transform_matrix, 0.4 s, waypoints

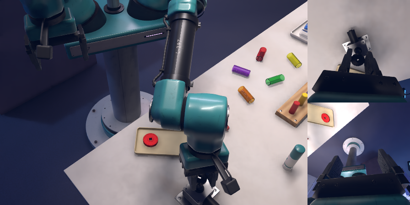R 549 -236 1085, 0 0 -100, 0 -100 0, 94. L 846 1 889, 23 -4 -97, -14 -99 1, 35. Camera 1092 -198 1510, -62 21 -76, 32 95 0
right matrix: 1.000 0.000 0.000 0.549 0.000 -1.000 0.000 -0.236 0.000 0.000 -1.000 1.085; gripper: 0.094
left matrix: 0.963 -0.136 0.231 0.846 -0.131 -0.991 -0.039 0.001 0.235 0.007 -0.972 0.889; gripper: 0.035

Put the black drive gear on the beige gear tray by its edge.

left matrix: 0.963 -0.137 0.230 0.742 -0.132 -0.991 -0.038 0.003 0.233 0.007 -0.972 0.888; gripper: 0.000
